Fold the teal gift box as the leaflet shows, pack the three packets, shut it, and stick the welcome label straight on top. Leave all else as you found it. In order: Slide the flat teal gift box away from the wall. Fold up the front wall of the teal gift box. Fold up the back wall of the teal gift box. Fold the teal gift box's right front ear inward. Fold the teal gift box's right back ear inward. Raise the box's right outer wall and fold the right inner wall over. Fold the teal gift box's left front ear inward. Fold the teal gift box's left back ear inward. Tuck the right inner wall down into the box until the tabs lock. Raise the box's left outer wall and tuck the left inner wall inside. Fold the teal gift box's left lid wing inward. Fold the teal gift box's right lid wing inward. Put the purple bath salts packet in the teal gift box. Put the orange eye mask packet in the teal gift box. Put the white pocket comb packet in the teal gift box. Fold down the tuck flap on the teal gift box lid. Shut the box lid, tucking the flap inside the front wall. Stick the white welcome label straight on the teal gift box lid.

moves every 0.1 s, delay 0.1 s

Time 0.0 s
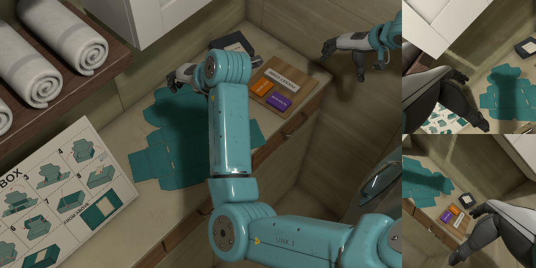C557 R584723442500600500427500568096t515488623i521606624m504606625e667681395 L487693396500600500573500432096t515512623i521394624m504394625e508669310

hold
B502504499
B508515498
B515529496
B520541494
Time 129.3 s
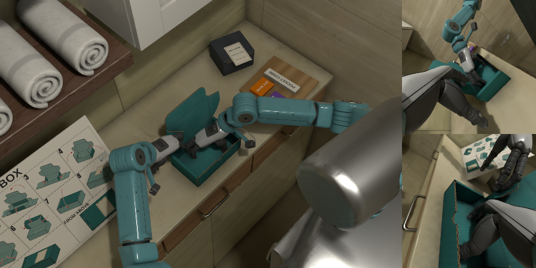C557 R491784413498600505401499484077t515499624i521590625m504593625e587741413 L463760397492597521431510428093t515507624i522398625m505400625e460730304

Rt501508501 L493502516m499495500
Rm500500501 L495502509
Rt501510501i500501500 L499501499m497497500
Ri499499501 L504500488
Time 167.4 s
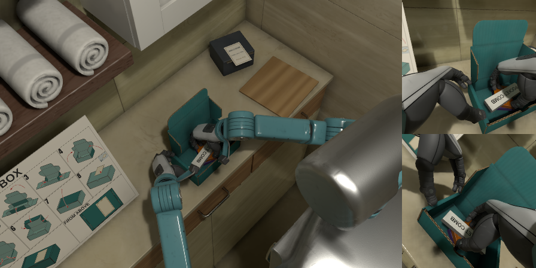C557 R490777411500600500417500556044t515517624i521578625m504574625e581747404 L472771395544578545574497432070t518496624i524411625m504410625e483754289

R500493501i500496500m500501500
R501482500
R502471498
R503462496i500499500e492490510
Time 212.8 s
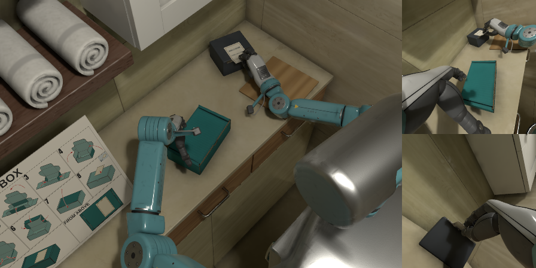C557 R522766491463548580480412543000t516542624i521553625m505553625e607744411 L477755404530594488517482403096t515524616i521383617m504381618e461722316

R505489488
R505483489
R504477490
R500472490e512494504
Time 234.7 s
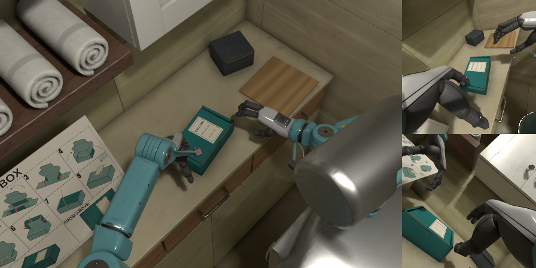C557 R521752418444572540440431540064t515507624i521586626m504586625e633734412 L478748386530595488516482403096t516509624i521398625m504397625e445702298

hold
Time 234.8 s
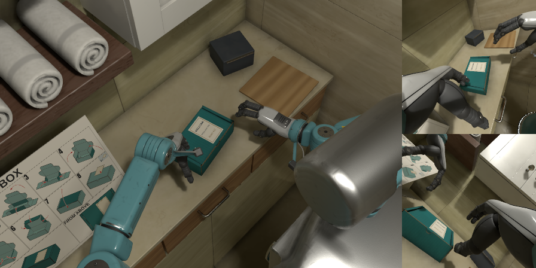C557 R521752418444572540440431540064t515507624i521586626m504586625e633734412 L478748386530595488516482403096t516509624i521398625m504397625e445702298

hold
hold
hold
hold
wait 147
done
